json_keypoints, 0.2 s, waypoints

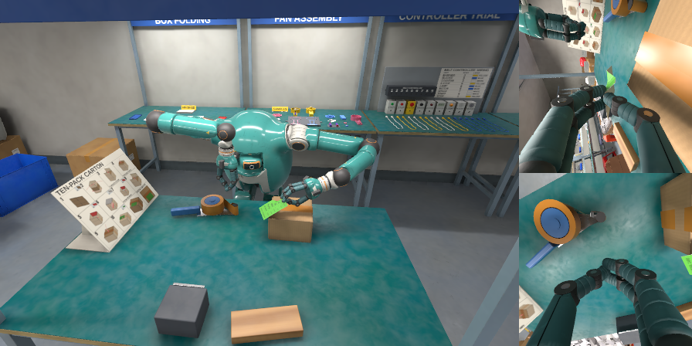R 410 -5 195, 4 -3 -100, 17 98 -3, 0, tips 0 -2 144, 12 4 146, -12 4 145. L 429 241 182, 41 -86 -32, -12 29 -95, 0, tips 0 5 144, 12 -7 146, -12 -5 146. Base. Camera 1312 373 765, -86 -23 -46, -25 97 -1
{"right": {"points": [405.5, -1.1, 314.6, 408.4, -14.9, 195.0, 411.9, 4.8, 194.5], "thumb": [0.0, -1.8, 143.9], "index": [11.5, 3.6, 145.9], "middle": [-11.5, 4.4, 145.2]}, "left": {"points": [379.8, 343.8, 220.5, 427.4, 244.1, 172.8, 429.9, 238.2, 191.8], "thumb": [0.0, 5.1, 144.1], "index": [11.5, -6.7, 146.0], "middle": [-11.5, -4.6, 146.3]}, "base": [0.0, 0.0, 0.000]}

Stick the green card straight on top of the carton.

{"right": {"points": [380.3, 43.9, 313.8, 381.3, 33.3, 193.8, 382.8, 53.3, 193.7], "thumb": [0.0, -2.8, 143.9], "index": [11.5, 3.6, 144.9], "middle": [-11.5, 5.1, 146.0]}, "left": {"points": [348.0, 378.4, 229.2, 378.1, 272.3, 180.8, 379.7, 266.0, 199.7], "thumb": [0.0, -13.9, 133.1], "index": [11.5, 12.3, 135.9], "middle": [-11.5, 13.4, 136.3]}, "base": [0.0, 0.1, 0.000]}
